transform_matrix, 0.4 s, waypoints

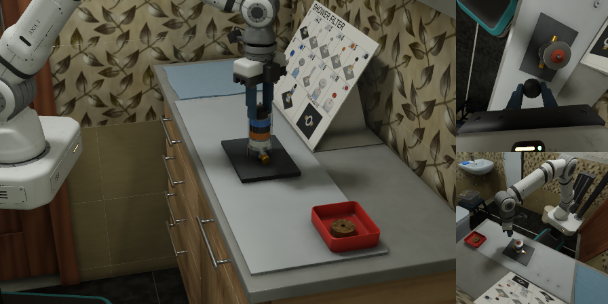R 659 -81 1035, 1 0 -100, 68 73 0, 35. Base. Camera 705 -1374 1604, -8 88 -46, 100 9 0
matrix: -0.731 0.682 0.010 0.659 0.682 0.731 -0.003 -0.081 -0.009 0.005 -1.000 1.035; gripper: 0.035
base: 0.000 0.000 0.000

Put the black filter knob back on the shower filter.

matrix: -0.878 0.479 0.004 0.658 0.479 0.878 0.000 -0.007 -0.004 0.002 -1.000 1.054; gripper: 0.024
